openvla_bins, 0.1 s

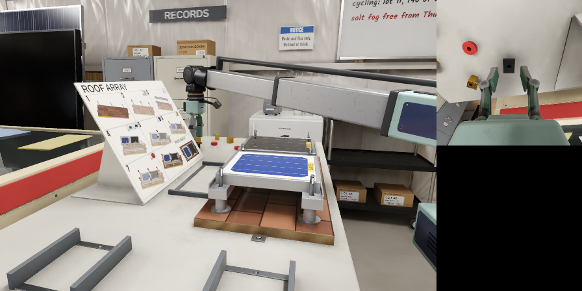R -86 -43 1189, 0 98 22, -39 20 -90, 44. Base. Camera 1157, 0 -98 -22

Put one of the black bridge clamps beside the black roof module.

128 133 129 128 130 128 117 128 128 128
